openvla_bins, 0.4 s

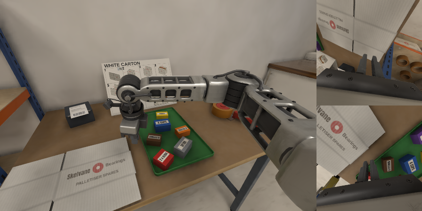R -83 120 484, -4 79 62, 11 -61 78, 7. L -439 175 337, 16 58 80, -88 45 -15, 15. Base. Head -29 30. Camera 443, 0 -86 -50

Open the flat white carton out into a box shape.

128 137 129 127 173 165 1 112 145 130 135 121 140 0 128 128 128 128 128
